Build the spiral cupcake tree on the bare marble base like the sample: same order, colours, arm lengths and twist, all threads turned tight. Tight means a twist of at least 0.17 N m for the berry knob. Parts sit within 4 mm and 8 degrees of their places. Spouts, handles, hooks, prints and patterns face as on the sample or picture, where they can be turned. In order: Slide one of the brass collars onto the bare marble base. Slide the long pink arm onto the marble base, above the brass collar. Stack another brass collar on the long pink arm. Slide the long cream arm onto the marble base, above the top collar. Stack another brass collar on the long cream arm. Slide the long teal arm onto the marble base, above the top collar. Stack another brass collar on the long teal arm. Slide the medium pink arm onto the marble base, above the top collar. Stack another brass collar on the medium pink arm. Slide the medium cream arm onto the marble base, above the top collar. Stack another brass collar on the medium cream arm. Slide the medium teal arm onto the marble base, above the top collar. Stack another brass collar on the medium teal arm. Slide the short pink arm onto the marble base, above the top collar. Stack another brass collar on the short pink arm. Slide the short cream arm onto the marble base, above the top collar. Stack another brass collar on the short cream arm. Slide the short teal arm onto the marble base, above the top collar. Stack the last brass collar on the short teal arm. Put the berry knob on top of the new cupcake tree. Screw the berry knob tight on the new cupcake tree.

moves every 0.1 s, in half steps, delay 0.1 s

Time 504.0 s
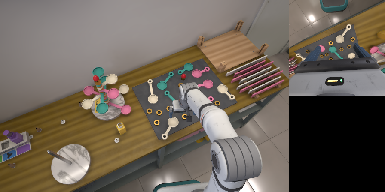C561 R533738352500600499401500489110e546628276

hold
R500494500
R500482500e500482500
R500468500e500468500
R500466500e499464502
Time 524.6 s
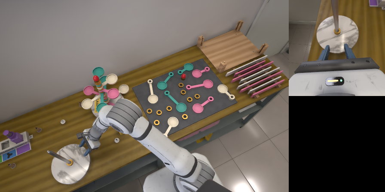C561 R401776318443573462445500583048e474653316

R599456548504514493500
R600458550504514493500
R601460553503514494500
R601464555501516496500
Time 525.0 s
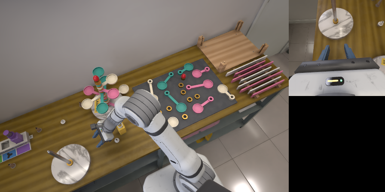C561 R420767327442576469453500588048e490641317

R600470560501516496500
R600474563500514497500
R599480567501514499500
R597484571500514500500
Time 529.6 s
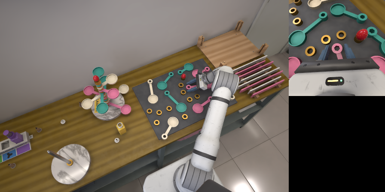C561 R554794427429571503504501600048e573686365

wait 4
R500500500500500500495
hold
hold
R500478500
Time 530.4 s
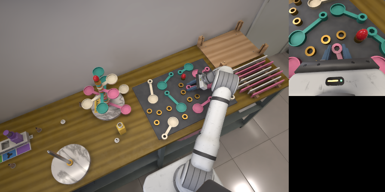C561 R554794427429571502504501600033e573686365

R497456497
R479436487500494500500
R456432471500488500500
R431434460500482500500
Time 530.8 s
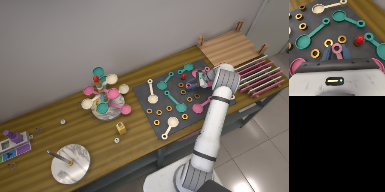C561 R553787426429570502503501600033e572680363

R417440449500478500500
R408446444500476500500
R406450443500476500500
R406452443500476500500
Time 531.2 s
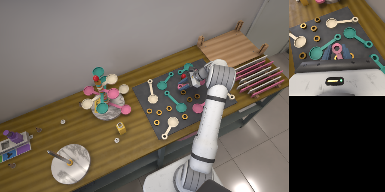C561 R538775417430571493490500599033e562666359

R408452441499474501500
R406452443499474501500
R406454443500474500500
R408456444500474500500
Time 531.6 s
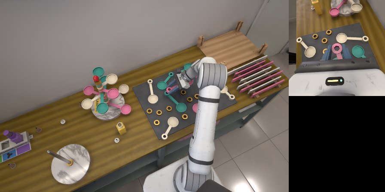C561 R519766405432571480473500596033e551656354

R409456443500474500500
R408456444500474500500
R406454443500474500500
R406454443500472500500
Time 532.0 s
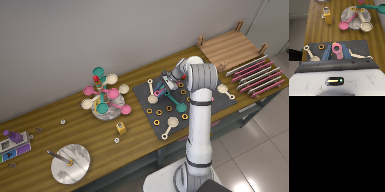C561 R501757394437571469456500590033e539648348

R409454443500472500500
R411454444500470500500
R409454443500470500500
R410456441500470500500
